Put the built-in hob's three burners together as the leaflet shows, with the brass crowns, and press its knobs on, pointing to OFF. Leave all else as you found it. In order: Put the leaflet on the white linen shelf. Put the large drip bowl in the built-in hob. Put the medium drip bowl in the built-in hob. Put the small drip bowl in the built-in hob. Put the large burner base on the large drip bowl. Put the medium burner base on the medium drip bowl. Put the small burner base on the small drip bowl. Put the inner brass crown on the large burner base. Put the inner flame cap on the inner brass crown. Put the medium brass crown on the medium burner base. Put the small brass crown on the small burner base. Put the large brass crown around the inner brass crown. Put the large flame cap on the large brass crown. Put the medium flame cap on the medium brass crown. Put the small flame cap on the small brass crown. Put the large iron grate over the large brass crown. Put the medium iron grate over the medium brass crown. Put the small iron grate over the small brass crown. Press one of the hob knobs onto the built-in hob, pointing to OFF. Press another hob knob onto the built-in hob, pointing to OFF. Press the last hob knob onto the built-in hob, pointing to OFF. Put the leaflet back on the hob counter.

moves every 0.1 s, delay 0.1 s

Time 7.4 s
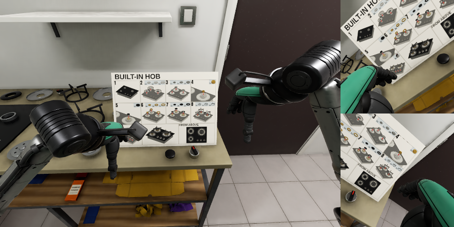C537 R546566329500600500499500600096t515488623i521606624m504606625r487607622l472604602e596575272 L464582314500600499502499400096t515512623i521394624m504394625r487393622l472396602e402582263

R501450500499500502500e520445517 L500448499e480438532
R502451502498501505500t500502501i500498501m500497500r500497500l500498501e514450513 L498446499e482435525
R504460505497503509500t500508501i500492501m500492500r500492500l500494503e510464507 L498446500499499498500e487439518
R506473509496505513500t500511501i500489501m500488500r500488500l500492504e508479501 L498447501499499497500t500498501i500502501m500503500r500503500l500502501e491446512
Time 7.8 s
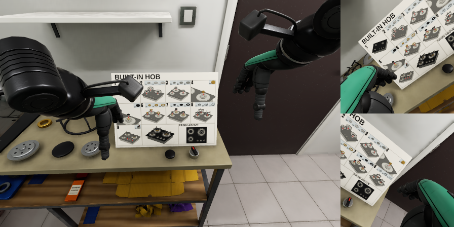C537 R546546329495600498500502600096t515489623i521604625m504605625r488605622l472603603e603555278 L464560314499600499502499400096t515512623i521394624m504394625r487393622l472396602e395556275

R507485511495505516500t500512500i500487500m500488500r500488500e509490495 L495452506498498493500t500492501i500508501m500508500r500508500l500506503e491456503
R508493511495506517500t500512500i500489500m500488500r500488500l500495502e512495490 L490459511497496489500t500489501i500511501m500512500r500512500l500508504e488469494
R507497510496506516500t500513500i500489500m500488500r500488500l501493503e513497487 L487474514496495485500t500488500i500513500m500512500r500512500e487487488
R506498510496507516500t500507500i500489500m500488500r500489500l501489503e512498487 L485488515496494484500t500488500i500511500m500512500r500512500l500504502
